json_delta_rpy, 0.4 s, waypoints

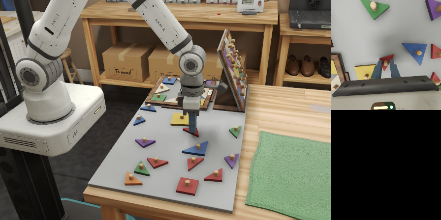R 551 51 937, 0 0 -100, 15 -99 0, 22. Base. Camera 752 -755 1504, -29 80 -52, 95 31 -5

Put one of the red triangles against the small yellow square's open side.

{"arm": {"position": {"x": 0.1, "y": 0.2, "z": 0.0}, "grip": 0.00}, "base": {"forward": 0.1, "left": 0.0, "turn_left": 0.0}}
